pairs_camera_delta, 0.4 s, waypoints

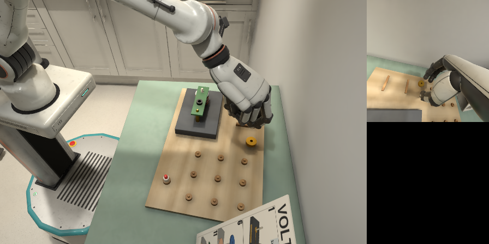R 168 -19 725, 7 61 79, 85 38 -37, 40, tips 22 35 176, 33 97 178, 9 97 178, -14 57 94, -30 55 85. Camera 670, -5 -64 -77

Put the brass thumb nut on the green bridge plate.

position x=+30 y=+43 z=+15 rotation rx=-1.8 ry=+3.5 rz=+5.0 grip=-1 thumb thumb_x=+0 thumb_y=+0 thumb_z=+0 index index_x=+0 index_y=+1 index_z=+0 middle middle_x=+0 middle_y=+1 middle_z=+0 ring ring_x=-1 ring_y=+0 ring_z=+0 little little_x=+0 little_y=+0 little_z=+1
